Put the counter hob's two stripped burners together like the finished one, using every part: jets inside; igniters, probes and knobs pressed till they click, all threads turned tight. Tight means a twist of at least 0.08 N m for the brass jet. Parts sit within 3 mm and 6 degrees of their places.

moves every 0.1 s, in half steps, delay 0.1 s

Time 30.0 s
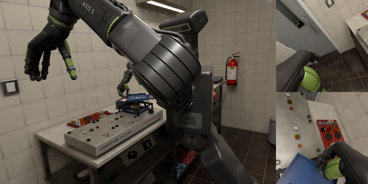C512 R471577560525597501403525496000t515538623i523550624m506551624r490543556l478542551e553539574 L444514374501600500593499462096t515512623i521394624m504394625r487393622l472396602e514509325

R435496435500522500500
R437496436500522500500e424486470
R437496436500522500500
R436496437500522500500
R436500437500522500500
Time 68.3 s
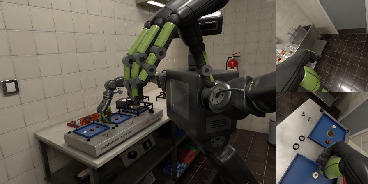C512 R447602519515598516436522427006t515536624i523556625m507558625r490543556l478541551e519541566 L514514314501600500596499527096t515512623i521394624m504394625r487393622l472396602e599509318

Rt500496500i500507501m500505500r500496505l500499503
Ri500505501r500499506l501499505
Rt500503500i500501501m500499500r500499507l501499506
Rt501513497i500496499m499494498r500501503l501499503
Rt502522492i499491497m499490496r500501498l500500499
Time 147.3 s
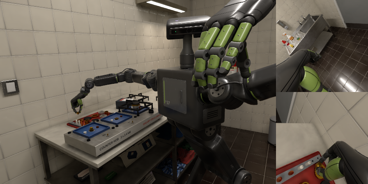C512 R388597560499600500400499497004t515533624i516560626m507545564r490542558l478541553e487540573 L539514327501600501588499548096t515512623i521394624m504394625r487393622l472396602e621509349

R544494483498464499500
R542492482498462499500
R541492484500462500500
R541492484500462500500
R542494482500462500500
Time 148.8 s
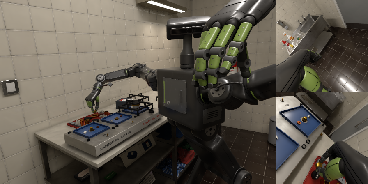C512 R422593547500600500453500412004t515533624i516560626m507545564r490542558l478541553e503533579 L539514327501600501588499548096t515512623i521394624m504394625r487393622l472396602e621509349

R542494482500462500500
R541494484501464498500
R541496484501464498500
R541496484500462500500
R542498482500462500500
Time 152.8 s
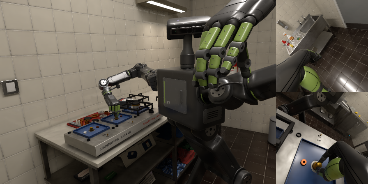C512 R458599532501600498561498421004t516534624i516560625m507545564r490542557l478542552e504534580 L539514327501600501588499548096t515512623i521394624m504394625r487393622l472396602e621509349

R498498499
hold
hold
hold
hold
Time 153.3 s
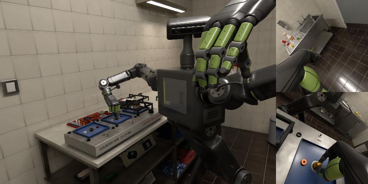C512 R458599532501600498561498421004t516533624i516560625m507545565r490542557l478542552e504534580 L539514327501600501588499548096t515512623i521394624m504394625r487393622l472396602e621509349

hold
Rt501506498i501494498m500500501r500500501l500500501
Rt500498500i500502500m500500502
Rt499495500i500505500m500500503r500499502l500499502
R500500500t496496500i503504500r500499502
Rt491499500i508500500m500500502r500499503l501499502
Rt489504500i511496500m500500502
Rt490506500i510494500m500500502r500500502l501500502
Rt496507500i504494500
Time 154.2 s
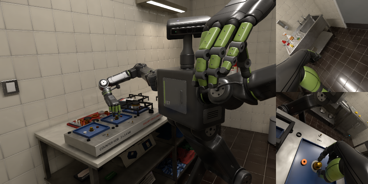C512 R458599533501600498561498421008t507530624i524562625m507545568r490541561l478540555e504534580 L539514327501600501588499548096t515512623i521394624m504394625r487393622l472396602e621509349

Rt503508500i498493499m500500501l500500501
Rt507509499i495491498m500500501r500500501
Rt508506499i495493498
R498498499m500500501
Rt507504499l500500501
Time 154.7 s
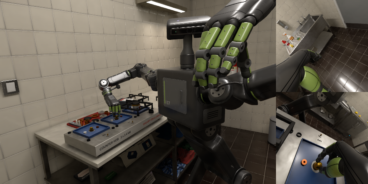C512 R458599533501600498561498421000t506538624i525556626m507545570r490541562l478540556e504534580 L539514327501600501588499548096t515512623i521394624m504394625r487393622l472396602e621509349

Rt507504499i496494497
Rt508505498i496494497
Rt508505498i495494497
Rt508506498i495493497r500500501
Rt508507498
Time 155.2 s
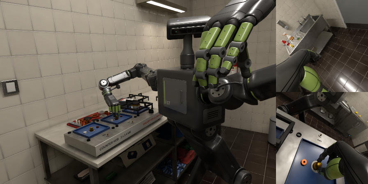C512 R458599532501600498561498421002t510535624i521559626m507545571r490541562l478540557e504534580 L539514327501600501588499548096t515512623i521394624m504394625r487393622l472396602e621509349

Rm500500501
Rt503500500i499500500
Rt502497500i499503500
Rt502495500i499504500
Rt500496499i501503499
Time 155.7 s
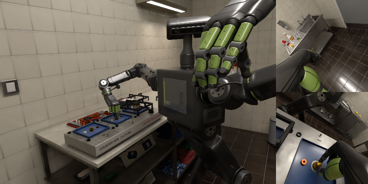C512 R458599532501600498561498421007t516531625i516562626m507545572r490541563l478540557e504534580 L539514327501600501588499548096t515512623i521394624m504394625r487393622l472396602e621509349

Rt494499500i506501500
Rt488503500i510498500
Rt487506500i511495500
Rt493507500i507494500
Rt500508499i501493499
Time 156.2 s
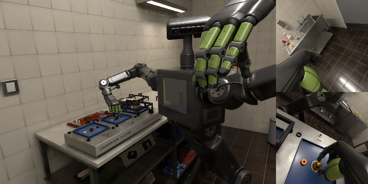C512 R458599532501600498561498421005t504533625i527560625m507545572r490541563l478540557e504534580 L539514327501600501588499548096t515512623i521394624m504394625r487393622l472396602e621509349

Rt505509499i496491498
Rt507509499i495491498
Rt507504500i496494499
Ri496494498
Rt507503499
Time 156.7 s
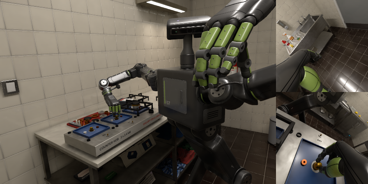C512 R458599532501600498561498421000t506538625i525556626m507545572r490541563l478540557e504534580 L539514327501600501588499548096t515512623i521394624m504394625r487393622l472396602e621509349

Rt508504498i496494497
Rt509505498i496494497
Rt509506498i495494497
Rt508507498i495493497
Rt508508497
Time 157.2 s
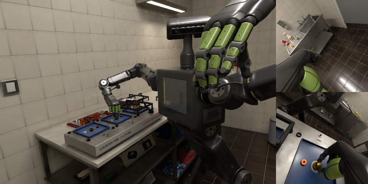C512 R458599532501600498561498421002t511534625i519559626m507545572r490541563l478540557e504534580 L539514327501600501588499548096t515512623i521394624m504394625r487393622l472396602e621509349

hold
Rt503498500i499501500
Rt502496500i499504500
Rt501496500
Rt496497500i504503500
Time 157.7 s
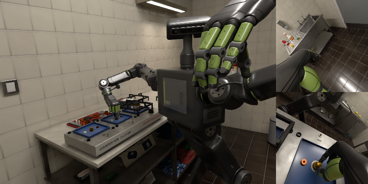C512 R458599532501600498561498421007t516531625i515562625m507545572r490541563l478540557e504534580 L539514327501600501588499548096t515512623i521394624m504394625r487393622l472396602e621509349

Rt490501500i509499500
Rt487505500i512496500
Rt490507500i509494500
Rt497507499i503493499
Rt504508499i498492498
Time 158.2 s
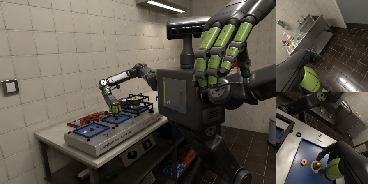C512 R458599532501600498561498421003t503534625i528559626m507545572r490541563l478540557e504534580 L539514327501600501588499548096t515512623i521394624m504394625r487393622l472396602e621509349

Rt507509499i495491498
Rt507505500i495493498
Ri496494498
Rt507504499
Rt508504498i496495497
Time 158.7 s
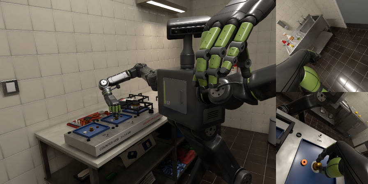C512 R458599532501600498561498421000t506538625i524556626m507545572r490541563l478540557e504534580 L539514327501600501588499548096t515512623i521394624m504394625r487393622l472396602e621509349

Rt509504498i496494497
Rt509505498i495494497
Rt509506498i496493497
Rt508507498i496492497
Rt507508498
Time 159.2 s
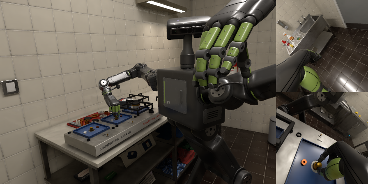C512 R458599532501600498561498421003t512534624i518559625m507545572r490541563l478540557e504534580 L539514327501600501588499548096t515512623i521394624m504394625r487393622l472396602e621509349

Rt504500500i498500500
Rt503497500i499503500
Rt502496500i500504500
R500500500t498497500i502503500
Rt492499500i507501500
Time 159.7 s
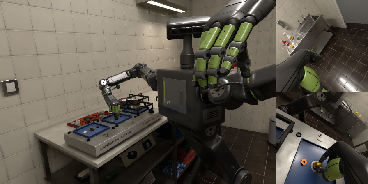C512 R458599532501600498561498421009t517530625i516563625m507545572r490541563l478540557e504534580 L539514327501600501588499548096t515512623i521394624m504394625r487393622l472396602e621509349

Rt488503500i511497500
Rt488506500i511494500
Rt494507499i506494499
Rt501508499i499493499
Rt506509499i495491498
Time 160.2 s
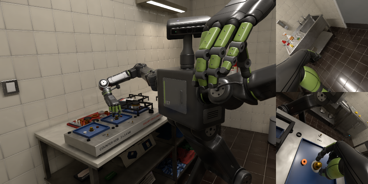C512 R458599533501600498561498421001t503535624i528558625m507545572r490541563l478540557e504534580 L539514327501600501588499548096t515512623i521394624m504394625r487393622l472396602e621509349

Rt507508499i495491498
Rt506504500i496494498
Rt507504499
Rt508504499i496495498
Rt509504498i496495497
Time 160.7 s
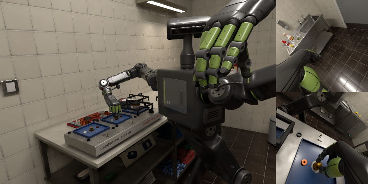C512 R458599533501600498561498421000t506538624i524556626m507545572r490541563l478540557e504534580 L539514327501600501588499548096t515512623i521394624m504394625r487393622l472396602e621509349

Rt509505498i495494497
Rt509506498i495493497
Rt508507498
Rt507508498
Rt506509497
